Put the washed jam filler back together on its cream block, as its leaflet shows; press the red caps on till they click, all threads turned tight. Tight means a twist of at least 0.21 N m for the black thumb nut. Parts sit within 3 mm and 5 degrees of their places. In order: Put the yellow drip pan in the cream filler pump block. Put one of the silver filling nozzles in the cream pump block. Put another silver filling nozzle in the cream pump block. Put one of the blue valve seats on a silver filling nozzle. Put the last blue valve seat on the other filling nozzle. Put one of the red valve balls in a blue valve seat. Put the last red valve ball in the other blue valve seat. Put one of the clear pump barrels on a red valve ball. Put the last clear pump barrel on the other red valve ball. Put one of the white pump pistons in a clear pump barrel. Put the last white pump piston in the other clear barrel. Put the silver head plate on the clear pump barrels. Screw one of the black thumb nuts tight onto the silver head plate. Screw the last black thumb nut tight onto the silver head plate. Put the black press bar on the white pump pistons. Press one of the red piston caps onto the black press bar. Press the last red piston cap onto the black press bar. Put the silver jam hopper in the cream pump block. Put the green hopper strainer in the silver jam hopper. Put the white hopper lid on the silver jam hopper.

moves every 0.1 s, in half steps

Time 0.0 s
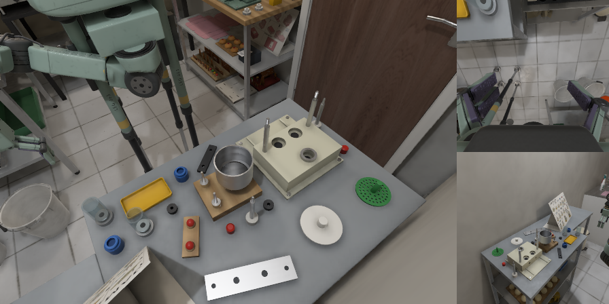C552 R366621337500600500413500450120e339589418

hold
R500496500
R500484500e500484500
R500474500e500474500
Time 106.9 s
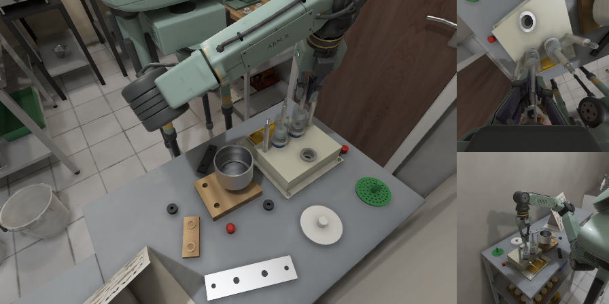C552 R541602375498598519400499494011e462574341

R498538501
R500528500
R500518500
R500512500
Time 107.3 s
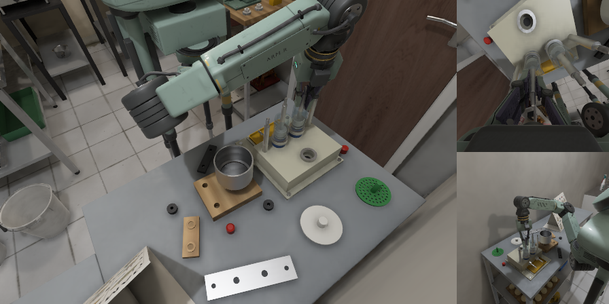C552 R541607375498598519400499494011e461577339

hold
hold
hold
R500502500500500500513
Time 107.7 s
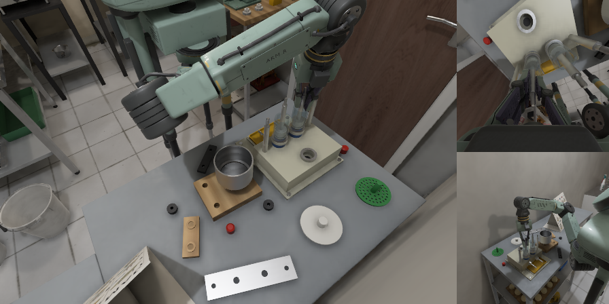C552 R541608375498598519400499494011e461578339

hold
hold
hold
R500500500
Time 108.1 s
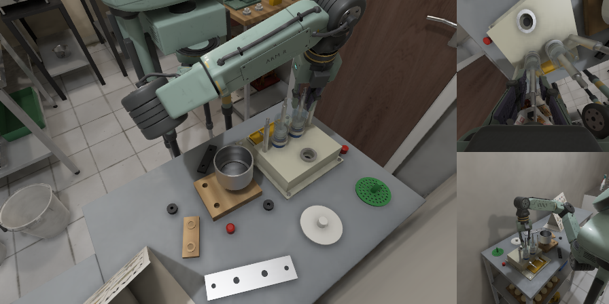C552 R541608375498598519400499494024e461578339

hold
hold
hold
R500476500
R500454500
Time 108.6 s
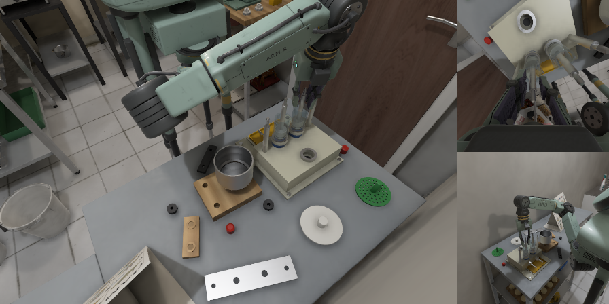C552 R541605374498598519400499494024e461577339

R500442500
R500442500e508468514
R500444500500496500500e510470515
R497446492500488500500
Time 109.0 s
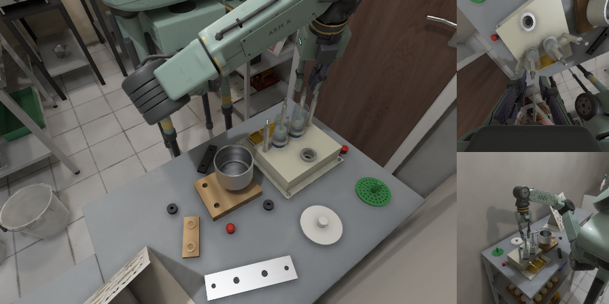C552 R541593374498598519400500492024e463571342

R486464456497468500500e509502499
R472484417494446499540e482498503
R462508392493440497540e454486515
R456522384493440497540e442484519
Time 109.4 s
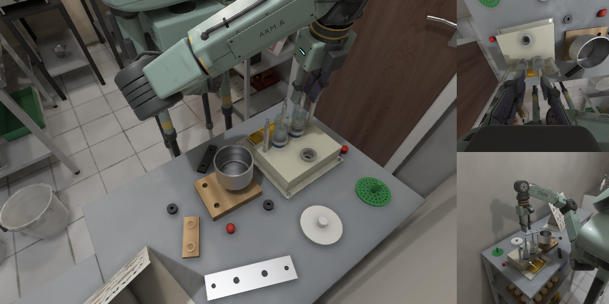C552 R535590357494599514410500457033e460570344

R455534382493444497537e449498512
R457542381495448496500e455512503
R456550384495450496500e461528494
R456556387495450496500e465540488
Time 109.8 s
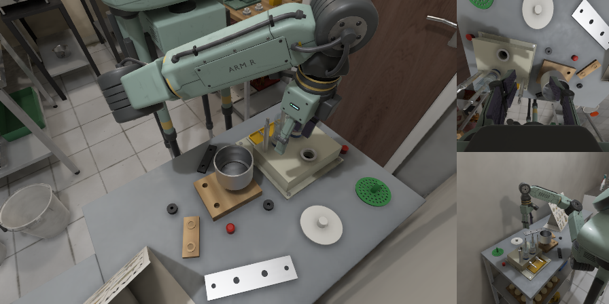C552 R526599333492599509432501426066e450572344

R458560393495452496500e464540491
R458564393495454496500e462532498
R456566397494454495500e465536496
R457570398495454493500e468526500
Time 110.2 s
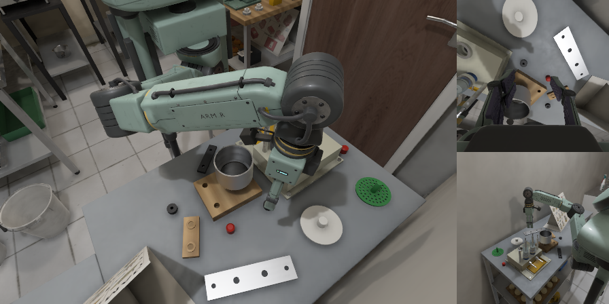C552 R518611313493600504457501410066e443580343

R458574400497454495500e472530498
R455576399497452495500e477544492
R459580404497452492500e482552488
R460582410497450492500e484536494
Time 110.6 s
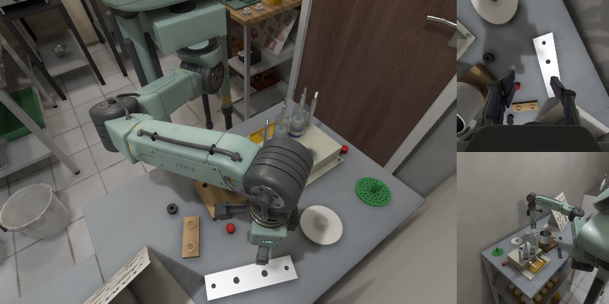C552 R508629290497600502495502400066e439589341

R467578423497452495500e488530497
R474568443497456495500e491532494
R488542469498472497500e493524497
hold
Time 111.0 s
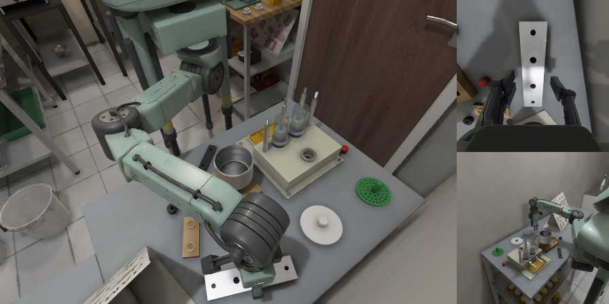C552 R503640280500600500521501402066e437595340

hold
R500500500
hold
hold
hold
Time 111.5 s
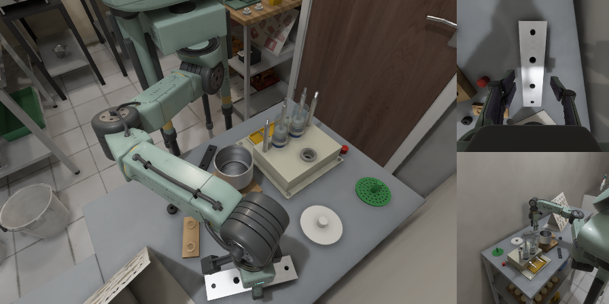C552 R503640280500600500520500402066e437595340

R500524500
R500546500
R500550500502500499500
R500532500
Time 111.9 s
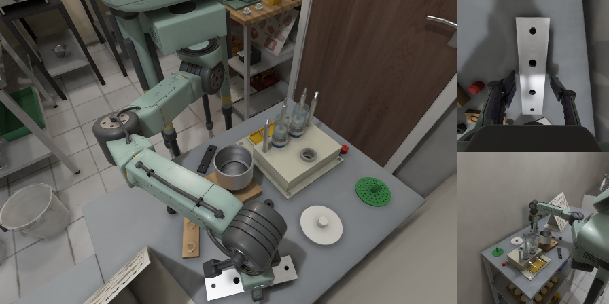C552 R503647280500600500521500402066e436599340

R500516500
hold
hold
R500500500500500500460
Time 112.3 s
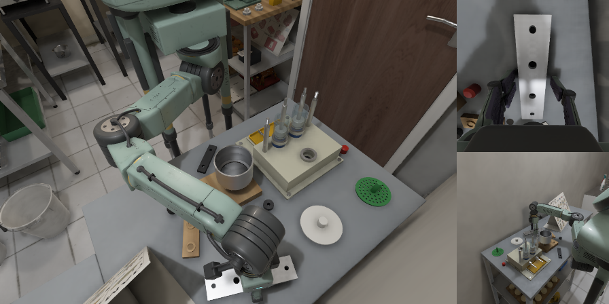C552 R503649280500600500520500402066e436600339

R500500500500500500460
R500500500500500500460
R500500500500500500460
R500500500500500500460
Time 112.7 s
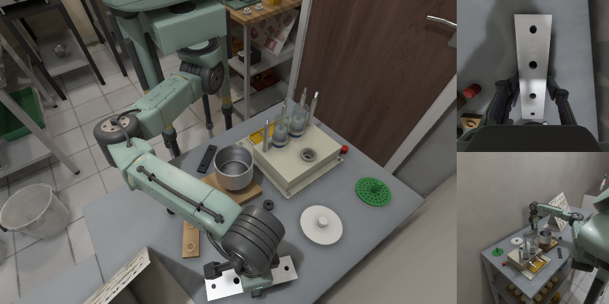C552 R503649280500600500521500402050e436600339

R500500500500500500460
R500500500500500500490
R500500500500500500490
R500500500500500500490
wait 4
R504474509500498500500e499478506
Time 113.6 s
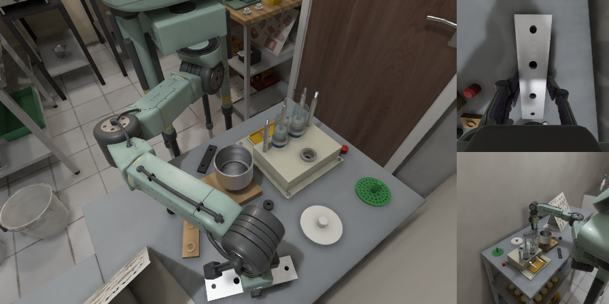C552 R503649280500600500521500402050e436600339

R508448521500496500500
R517420544498494501500
R524408564500492500500
R530404577500492500500e499448516
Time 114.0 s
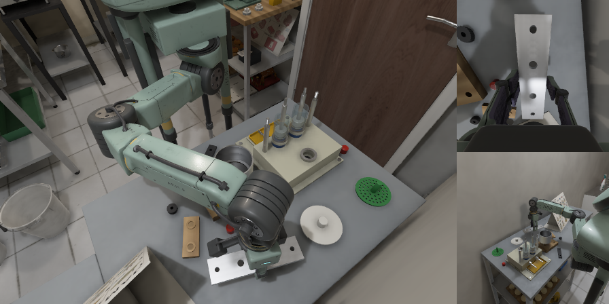C552 R506635289500600499525499403050e435592342

R531408581500492500500e502446516
R532412583501492502500e506450515
R532414583501492502500e510454515
R533416587502492499500e513454515
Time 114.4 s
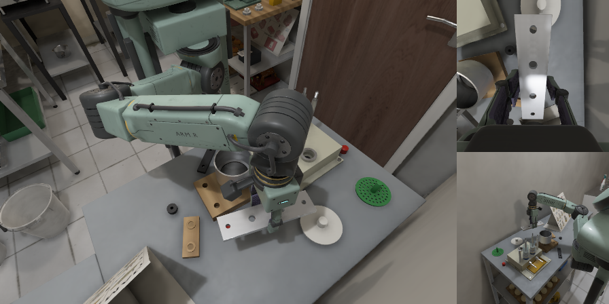C552 R513616306499600499530499405050e436582345

R532418590502492499500e513454515
R534424592500492500500e518454514
R537428596501490502500e523454515
R535436600503488500500e523458515
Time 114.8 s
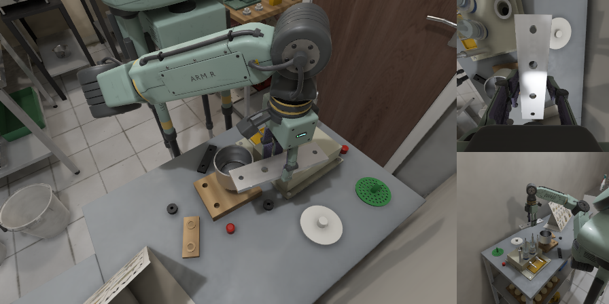C552 R520600325500600498536499407050e439572348

R534442603502488499500e525460514
R536450609502488499500e528462515
R540458614503486500500e539478499
R538472615503484500500e548492488
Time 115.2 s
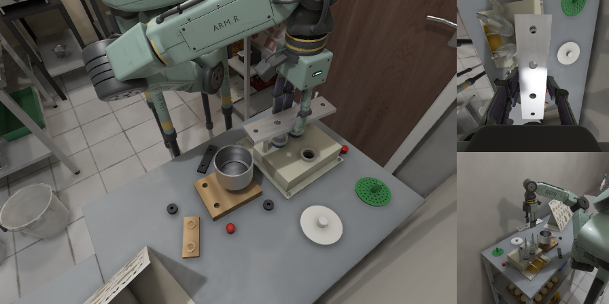C552 R528590348500600499544499410050e445565351

R536486612503484500500
R529504599503484500500e540498491
R523516577502486499500e541518478
R514516544502490499500e530524476
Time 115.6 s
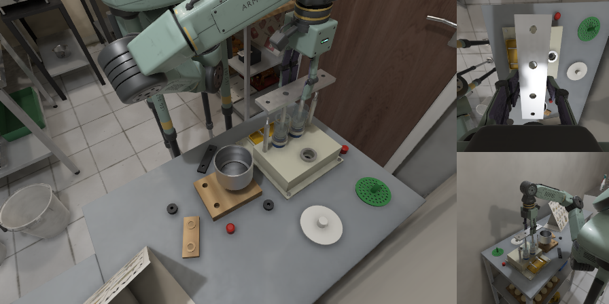C552 R534590368500600499554499416050e454565348

Re513512488
hold
hold
hold
hold
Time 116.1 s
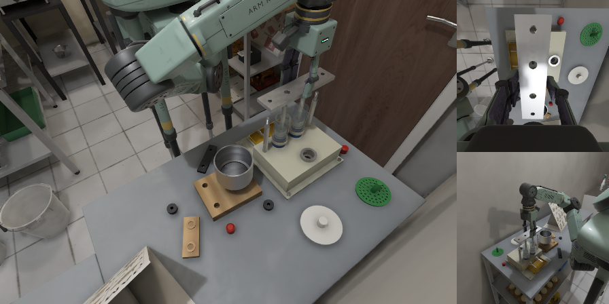C552 R535591370500600500555500417050e456566346

hold
R500500500
R500502500
R500504500
R500508500
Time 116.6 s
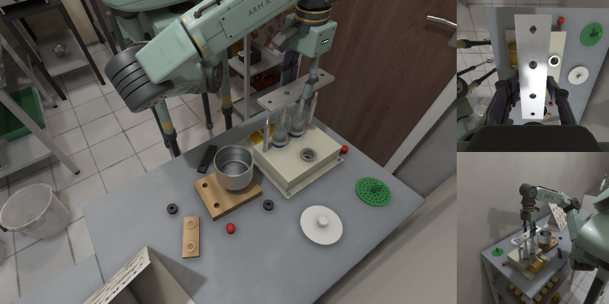C552 R535592370500600500555500417050e456567346

R500510500
R500510500
R500508500
R500508500
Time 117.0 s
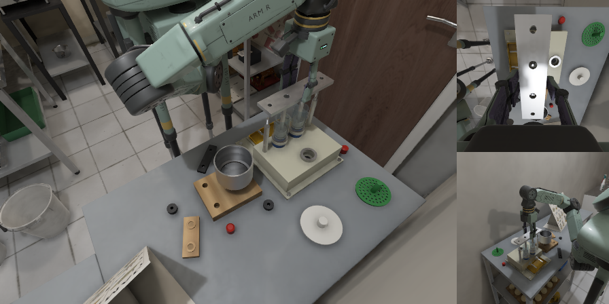C552 R535594370500600500555500417050e456568345

R500510500
R499510498
R499508498
R500508500
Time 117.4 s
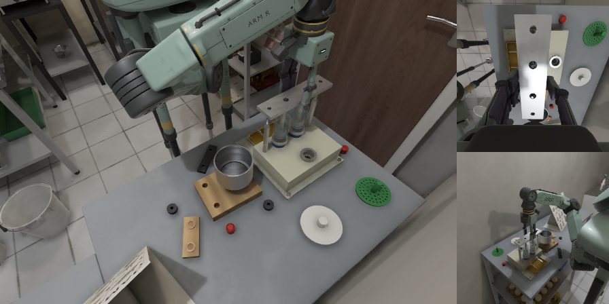C552 R535596370500600500555500417050e455569345

R498510501
R498510501
R500510500
R501510502e496500501
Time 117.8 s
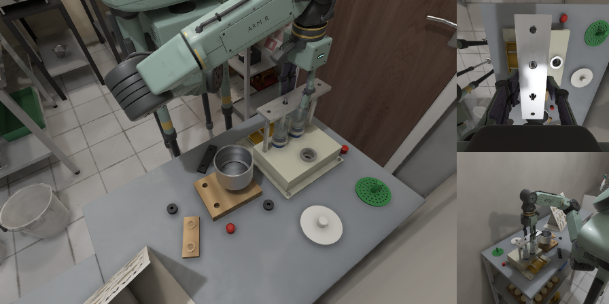C552 R535599370500600500555500417050e455570344

R501510502e496500501
R500508500e497502500
R500508500e498504497
R500508500e498504497
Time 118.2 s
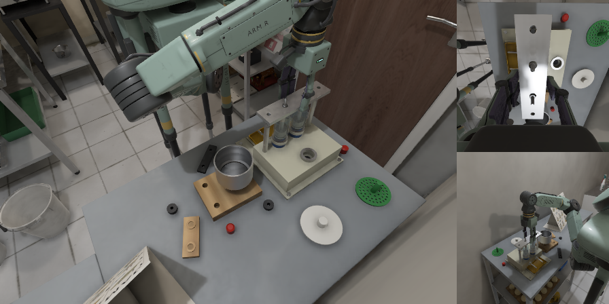C552 R535601370500600500555500417050e454571344

R500508500e498504497
R500510500e497504500
R500510500
R500510500
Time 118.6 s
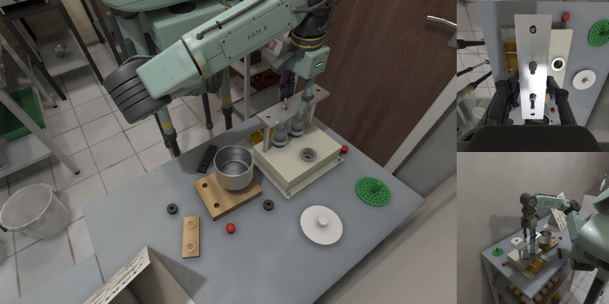C552 R535604370500600500555500417050e454572344

R500508500
R500510500
R500510500
R500508500
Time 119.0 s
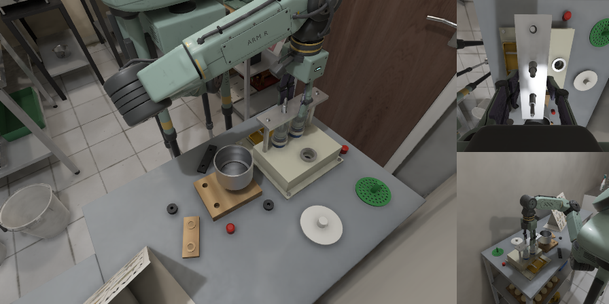C552 R535606370500600500555500417050e454573343

R498508501
R498510501
R500512500502500499500
R500510500
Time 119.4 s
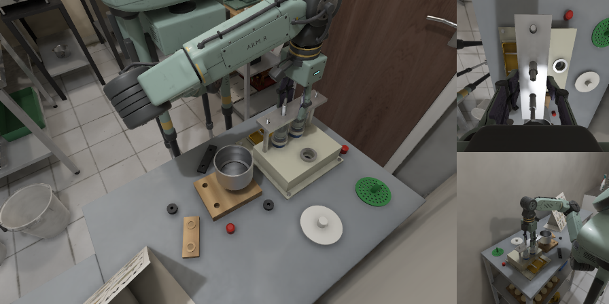C552 R535608370500600500555500417050e453574342

R500506500
hold
hold
R500502500500500500512
hold
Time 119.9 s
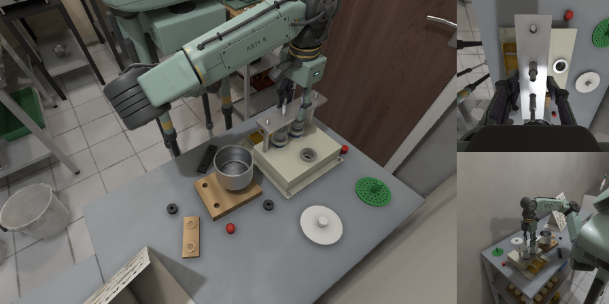C552 R535609370500600500555500417052e453575342

hold
hold
hold
hold
R500476500
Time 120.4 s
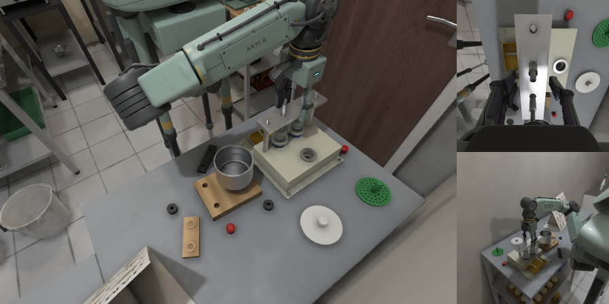C552 R535609370500600500555500417062e453575342

R496456498500498500500e503480510
R480454485500486500500e489494505
R455464468500472503482e472520495
R427482446501464502500e439528504
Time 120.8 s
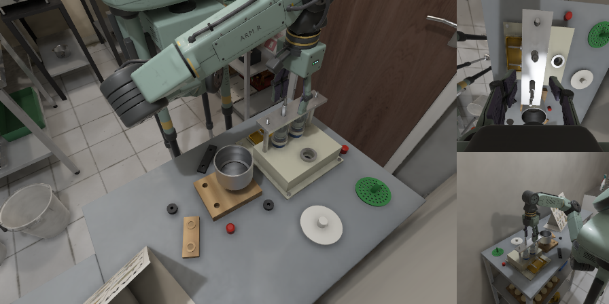C552 R530600367500600500563500423062e451574343

R407494431501460502500e406522523
R394504428500460503500e383508547
R397508431500462503500e390498559
R397514431501462504500e397500566
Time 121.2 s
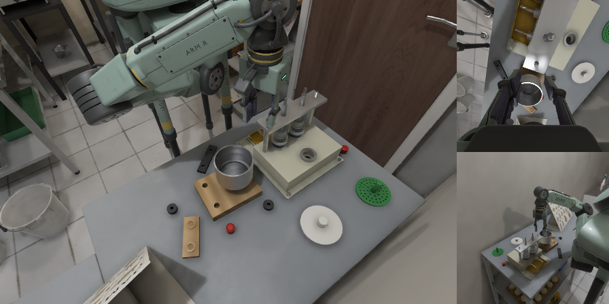C552 R510600353499600501583501444044e429578351

R396520430500462503500e407502569
R398526433500462503500e417504569
R399530437500462503500e426502572
R400540439498462501500e434508572
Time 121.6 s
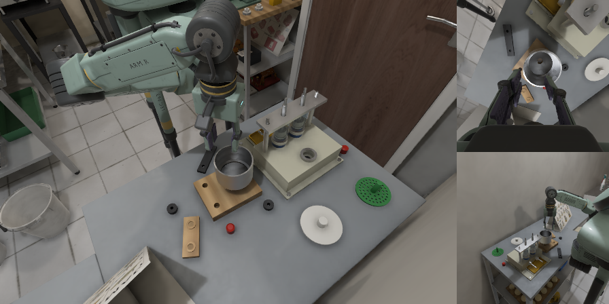C552 R490605340498600501594503466044e410579366

R399548442498460501500e440512567
R403560447499458498500e446526558
R406572451499456498500e451530555
R416582462499456498500e459534549
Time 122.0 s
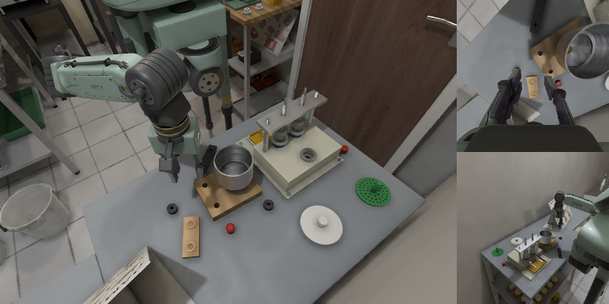C552 R467618327499600500600501499044e399584378

R423590469499456498500e464534546
R443590479499458498500e471548528
R463580487500462500500e478550513
R483552493500476500500
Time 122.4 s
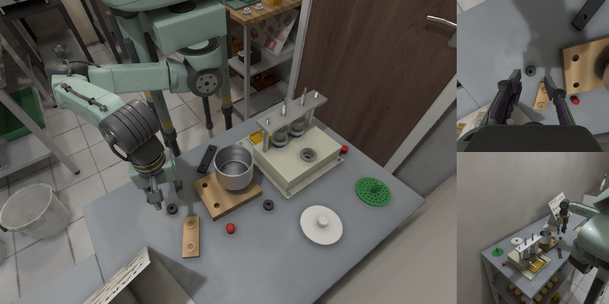C552 R454636323500600500596500529044e392593385

hold
hold
hold
hold
hold
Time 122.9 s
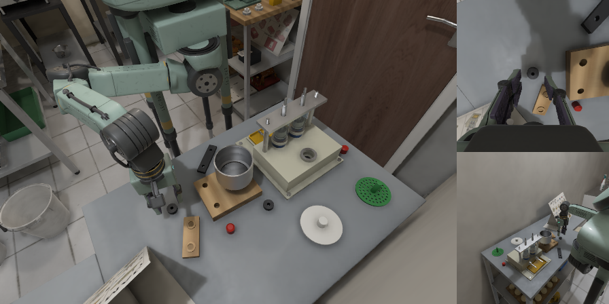C552 R454638322500600500595500532044e392595385

hold
R500528500
R500552500
R500554500e494526502
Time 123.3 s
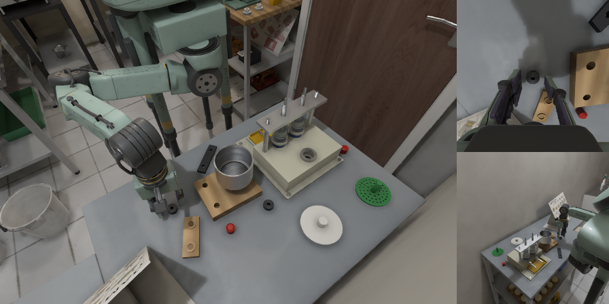C552 R454645322500600500595500532044e391598385

R500536500e495510506
R500518500e498506501
hold
hold
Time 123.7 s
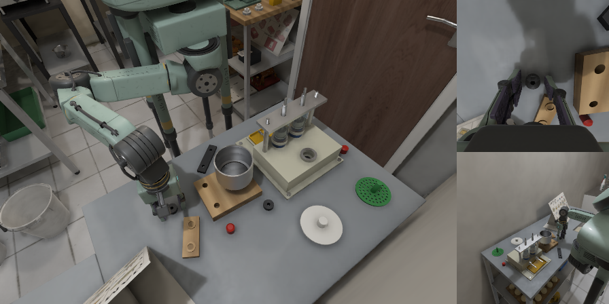C552 R454649322500600500595500532044e390600385

R500500500500500500460
R500500500500500500460
R500500500500500500460
R500500500500500500460
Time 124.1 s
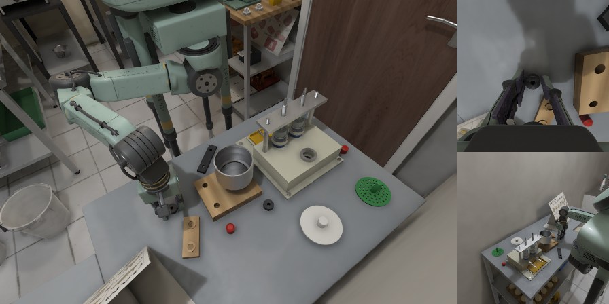C552 R454649322500600500595500532029e390600385

hold
hold
hold
hold
